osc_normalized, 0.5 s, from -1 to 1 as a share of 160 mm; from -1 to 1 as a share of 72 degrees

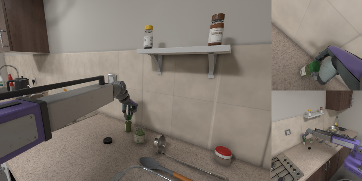R 895 179 101, 1 0 -100, 100 6 1, 30, tips 11 23 121, 24 68 123, 7 69 122, -8 28 65, -16 31 57. Camera 287 -304 436, 80 56 -22, 58 -82 1

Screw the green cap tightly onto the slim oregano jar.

[-0.002, 0.021, -0.044, -0.002, 0.002, -0.218, 0.70, 0.000, 0.000, 0.000, 0.000, 0.000, 0.000, 0.000, 0.000, 0.000, 0.000, 0.000, 0.000, 0.000, 0.000, 0.000]
